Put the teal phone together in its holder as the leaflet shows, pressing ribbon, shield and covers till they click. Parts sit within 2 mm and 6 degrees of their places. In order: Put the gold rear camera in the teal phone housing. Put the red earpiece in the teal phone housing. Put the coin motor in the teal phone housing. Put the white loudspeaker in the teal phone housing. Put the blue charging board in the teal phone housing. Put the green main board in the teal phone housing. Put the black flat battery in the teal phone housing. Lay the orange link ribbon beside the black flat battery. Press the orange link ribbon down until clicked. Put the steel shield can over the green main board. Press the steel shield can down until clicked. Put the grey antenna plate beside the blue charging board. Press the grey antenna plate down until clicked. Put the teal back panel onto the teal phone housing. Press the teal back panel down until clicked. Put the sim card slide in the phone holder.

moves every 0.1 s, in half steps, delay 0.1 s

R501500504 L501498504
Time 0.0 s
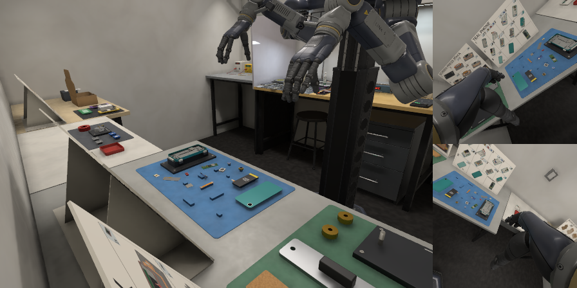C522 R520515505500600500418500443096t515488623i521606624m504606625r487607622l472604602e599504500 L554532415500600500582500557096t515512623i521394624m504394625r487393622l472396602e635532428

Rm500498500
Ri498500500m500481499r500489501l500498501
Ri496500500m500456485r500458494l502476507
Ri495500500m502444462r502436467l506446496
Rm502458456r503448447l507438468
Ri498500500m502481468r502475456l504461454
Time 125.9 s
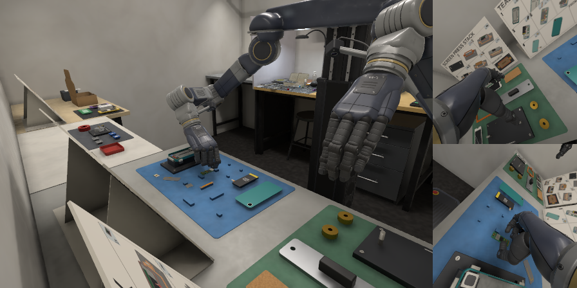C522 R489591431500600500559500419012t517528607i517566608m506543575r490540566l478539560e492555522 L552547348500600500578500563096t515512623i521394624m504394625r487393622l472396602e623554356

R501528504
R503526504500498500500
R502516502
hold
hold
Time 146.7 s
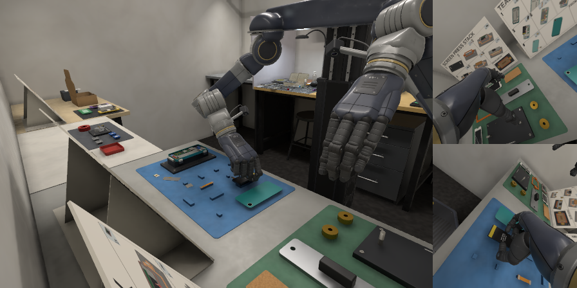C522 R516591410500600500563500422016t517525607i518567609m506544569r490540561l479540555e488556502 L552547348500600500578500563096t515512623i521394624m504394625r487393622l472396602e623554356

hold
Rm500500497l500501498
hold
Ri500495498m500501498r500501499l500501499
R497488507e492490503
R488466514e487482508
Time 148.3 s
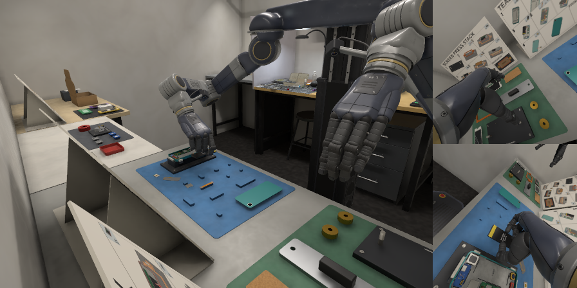C522 R484582437502600501562499421016t517525607i517567608m506545564r490542558l478541552e490550525 L552546348500600500578500563096t515512623i521394624m504394625r487393622l472396602e623554356

R454506541502500498500
R472508526
R488508512
R497506505
R500504502
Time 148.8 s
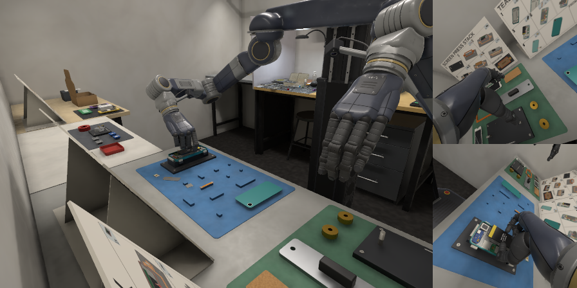C522 R473584447504600501561499421016t517525607i517567608m506545564r490542558l478541552e491549528 L552547348500600500578500563096t515512623i521394624m504394625r487393622l472396602e623554356

R500502502500500502500
hold
hold
hold
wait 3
R502502500502498498500
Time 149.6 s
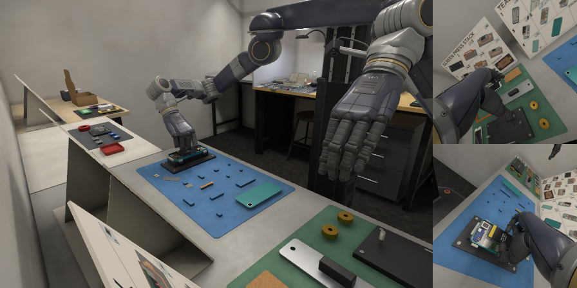C522 R472584447503600502561499421016t517525607i517567608m506545564r490542558l478541552e491549528 L552547348500600500578500563096t515512623i521394624m504394625r487393622l472396602e623554356

R504504499504498497500
R504504499
R502502500502498500500
hold
hold
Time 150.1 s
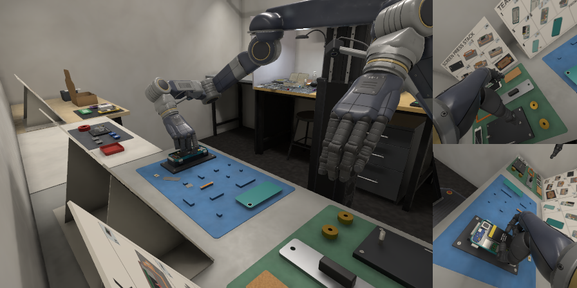C522 R473586447504600504563500422016t517525607i517567608m506545564r490542558l478541552e490548527 L552547348500600500578500563096t515512623i521394624m504394625r487393622l472396602e623554356

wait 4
R502496502
hold
R500498502
hold
R500502502
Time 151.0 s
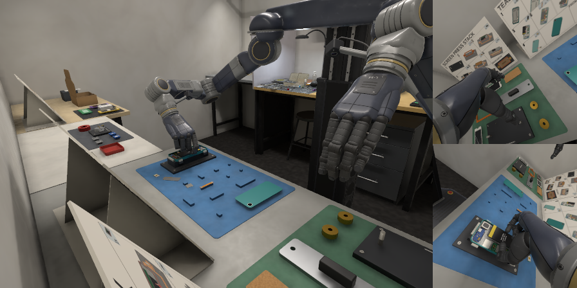C522 R472585447504600504563500422016t517525607i517567608m506545564r490542558l478541552e490548527 L552547348500600500578500563096t515512623i521394624m504394625r487393622l472396602e623554356

hold
R502502500
R502500500
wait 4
Rt500502499i501497499
Rt500499500i500499500
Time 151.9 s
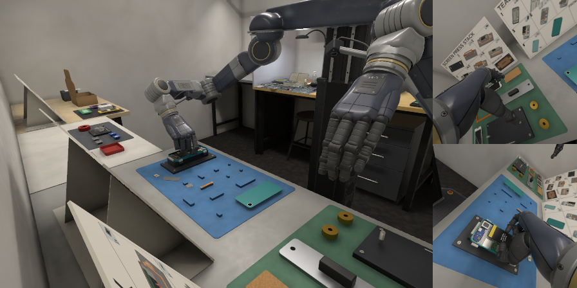C522 R472586447505600504563500422016t517525607i517567608m506545564r490542558l478541552e490548527 L552547348500600500578500563096t515512623i521394624m504394625r487393622l472396602e623554356

Rt500498500i500502500
Rt499497500i499503500
Rt499496500i499506500m500500501r500500501l500500501
Rt499498500m500499503r500500502
Rm500499504r500499502l500500502
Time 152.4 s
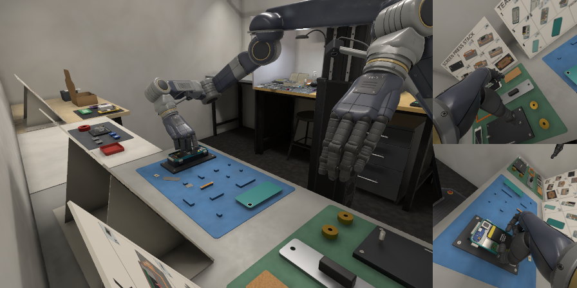C522 R472586447504600504563500422021t517522607i517570608m506545564r490542558l478541553e490548527 L552547348500600500578500563096t515512623i521394624m504394625r487393622l472396602e623554356

Rm500499505r500499505l500500503
R502492502t500501499m500500506r500499505l501498505
R502482502m500500505l501498503e492486501
R500470502m500500504l501499503
R500460502r500500502
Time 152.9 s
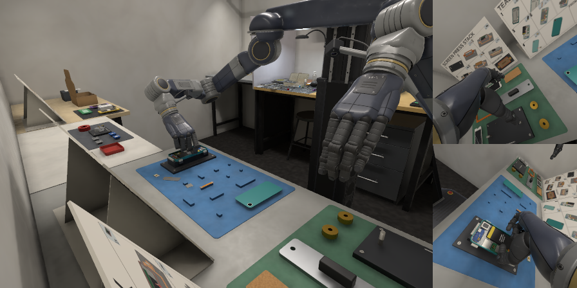C522 R472584447504600504563500422022t516521607i516573608m506544572r490540564l479539558e489547527 L552546348500600500578500563096t515512623i521394624m504394625r487393622l472396602e623554356

R502466500
R502482500l500500501
hold
hold
hold
R508500487500516500500t500494501i500505500
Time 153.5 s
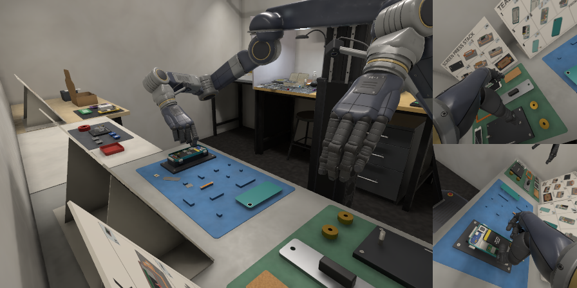C522 R472578447504600504563500422021t516522606i516573608m506543574r490540566l479539559e488545527 L552547348500600500578500563096t515512623i521394624m504394625r487393622l472396602e623554356

R514500472500532500500
R517498465500536502500
R517498465498536502500e508510503
R517500465498538502500
R515498465498538502500
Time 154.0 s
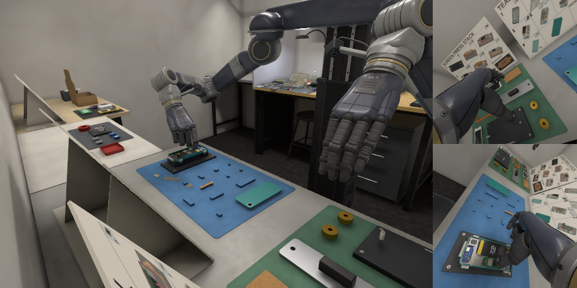C522 R475578440505600503541501409030t516516607i516578608m506543574r490540566l479539560e490548528 L552547348500600500578500563096t515512623i521394624m504394625r487393622l472396602e623554356

R515498465498536502500
R517498465498536500500
R517498465498536500500
R517500467500536502500
R517500467500536502500
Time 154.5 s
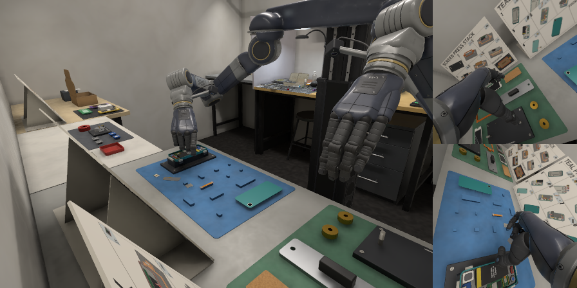C522 R479578430504600500507500400030t516516607i516578608m506543574r490540566l479539560e492551526 L552547348500600500578500563096t515512623i521394624m504394625r487393622l472396602e623554356

R515498465498538502500e493506477
R515498465500538502500
R517498465500536502500
R517500465500536502500
R515502467500536502500
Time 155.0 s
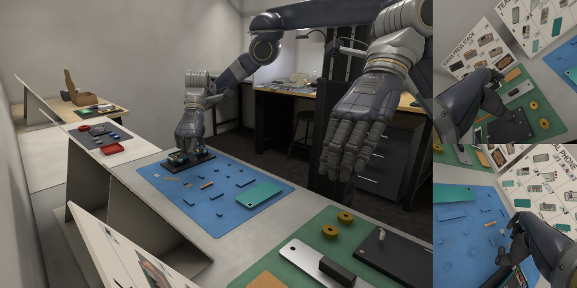C522 R483578420502600500472500404030t516516607i516578608m506543574r490540566l479539560e490553519 L552547348500600500578500563096t515512623i521394624m504394625r487393622l472396602e623554356

R515504467500538502500
R515508467500538502500
R516514469500536502500
R514520474500536502500
R511528480500536502500e508512456
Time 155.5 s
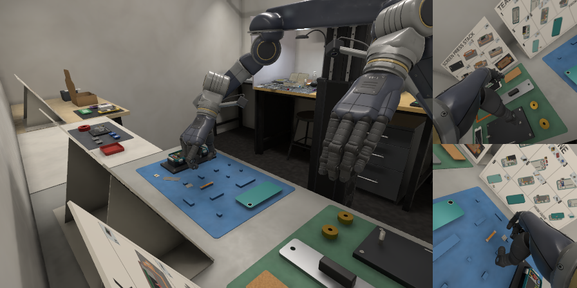C522 R487579412501600500444500417030t516516607i516578608m506543574r490540566l479539560e489557505 L552547348500600500578500563096t515512623i521394624m504394625r487393622l472396602e623554356

R506532487500534502500e509512466
R503530493500524500500
R504524497500510500500
R502516502
R500508502500502500500
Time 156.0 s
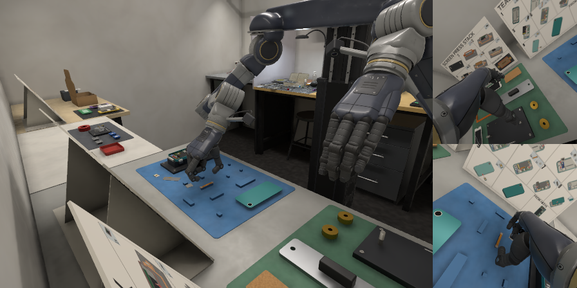C522 R489588407500600500423500437030t516516607i516578608m506543574r490540566l479539560e492561497 L552547348500600500578500563096t515512623i521394624m504394625r487393622l472396602e623554356

R500504502
hold
hold
hold
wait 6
R500512502
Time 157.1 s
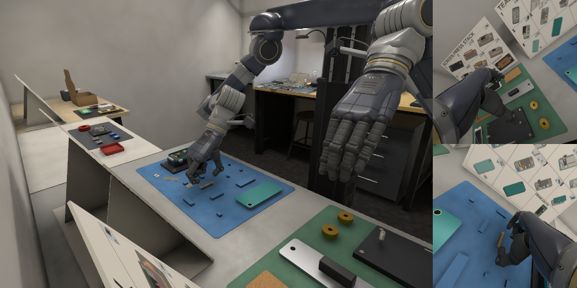C522 R489589407500600500422500437030t516516607i516578608m506543574r490540566l479539560e492561497 L552547348500600500578500563096t515512623i521394624m504394625r487393622l472396602e623554356

R498524502
R500524502
R500516502
hold
hold
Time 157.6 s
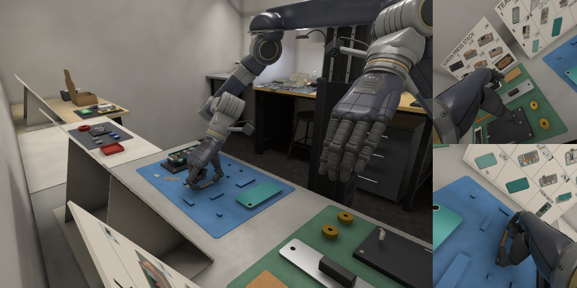C522 R488594407500600500422500437030t516516607i516578608m506543574r490540566l479539560e494563499 L552547348500600500578500563096t515512623i521394624m504394625r487393622l472396602e623554356

hold
Rt500504499i500496499
hold
Rt500505499i500495499
Rt500504500i500495500
Rt500502500i500498500
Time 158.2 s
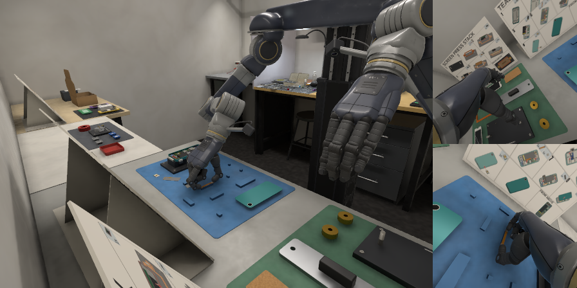C522 R488594407500600500422500437024t516520606i516574607m506543574r490540566l479539560e494563499 L552547348500600500578500563096t515512623i521394624m504394625r487393622l472396602e623554356

Rt500501500m500500499r500500499l500500499
R502496502m500500497r500500497l500500498
R500490502t500502499i500497499l500500497
R500482502m500500497r500500497
R502480502m500500497l500501498
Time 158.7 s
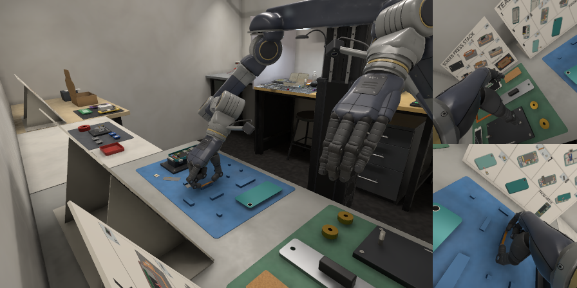C522 R488593407500600500422500437024t516520607i516574608m506543571r491540563l479539557e494563499 L552547348500600500578500563096t515512623i521394624m504394625r487393622l472396602e623554356

R502484502r499501498
R500492502
hold
hold
R498478510e488488504
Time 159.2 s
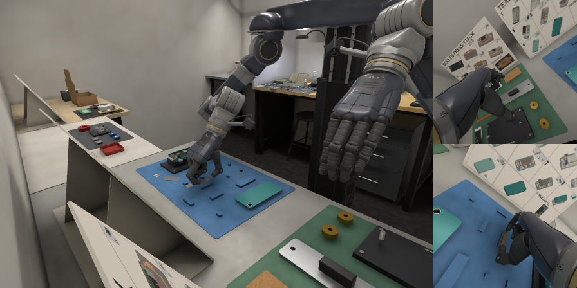C522 R489590407500600500422500437024t516520607i516574608m506543569r490541561l478540556e493562498 L552547348500600500578500563096t515512623i521394624m504394625r487393622l472396602e623554356

R493458523
R487460548500500502500
R483472573
R477486590e520504584
R476496595502502500500e530502593
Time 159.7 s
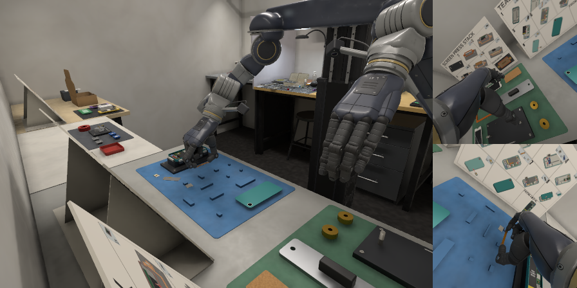C522 R485582419499600500422499437024t516520607i516574608m506543569r490541561l478540556e493561506 L552547348500600500578500563096t515512623i521394624m504394625r487393622l472396602e623554356

R474500595e540500593
R476500595e548496594
R476500595502500502500e554492591
R475500593e557486585
R478502582502502500500e555482573
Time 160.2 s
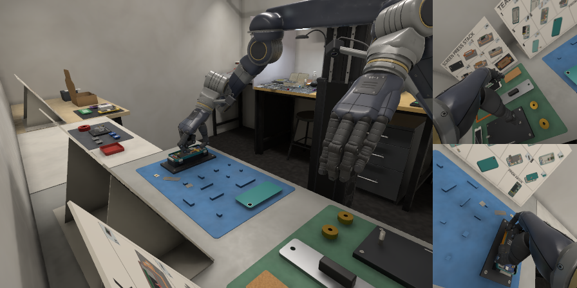C522 R478582445499600501422500438024t516520607i516574608m506543569r490541561l478540556e505560532 L552547348500600500578500563096t515512623i521394624m504394625r487393622l472396602e623554356

R482504567e549482555
R488508544e536488535
R494508525e521496519
R498508512e509500509
R501506504
